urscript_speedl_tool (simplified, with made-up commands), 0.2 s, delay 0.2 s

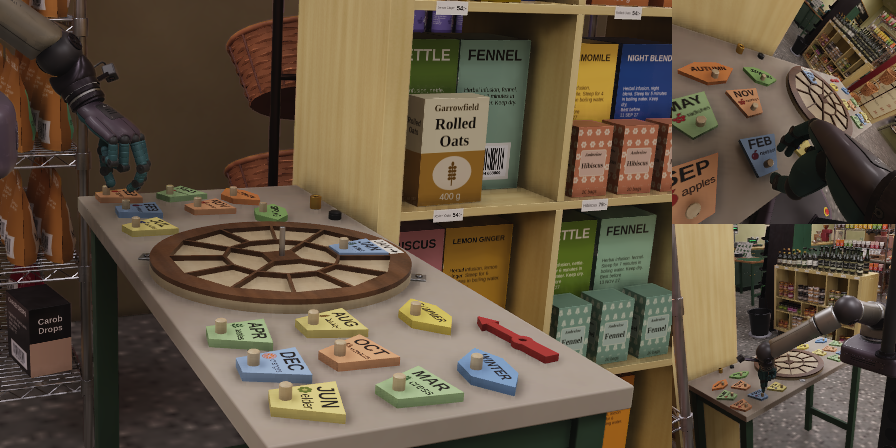R -344 378 1615, 0 100 0, 91 0 -42, 32, tips 15 24 124, 24 70 125, 6 71 125, -10 40 66, -21 39 60. Base. Camera 437, 1 26 97, 100 -5 0

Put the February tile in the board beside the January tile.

speedl(in_tool([0.006, 0.001, 0.001, 0.00, 0.00, 0.00]), a=5)
rq_move(171)
set_thumb([0.000, 0.000, 0.000])
set_index([0.000, 0.000, 0.000])
set_middle([0.000, 0.000, 0.000])
set_ring([0.000, 0.000, 0.000])
set_little([0.000, 0.000, 0.000])
set_base([0.000, 0.000, 0.00])
